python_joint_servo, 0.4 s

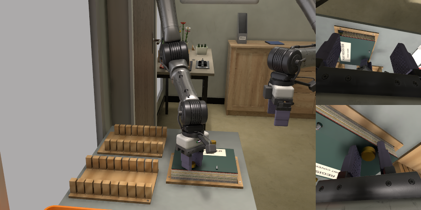R joints 17 -11 -8 55 -8 -74 151, 475 -86 64, 0 0 -100, 67 -74 0, 33. L joints 28 30 -52 98 40 -93 -43, 446 171 226, 0 0 -100, 100 -3 0, 94. Torso joints 600. Camera 1449 -102 593, -94 -9 -32, -10 100 0
right.servo_j([0.305, -0.185, -0.146, 0.959, -0.133, -1.291, 2.634])
right.gripper.move(0.033)
left.servo_j([0.485, 0.525, -0.908, 1.709, 0.699, -1.616, -0.756])
left.gripper.move(0.094)
torso.move(0.600)

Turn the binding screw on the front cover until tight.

right.servo_j([0.314, -0.156, -0.205, 0.953, -0.083, -1.293, 2.415])
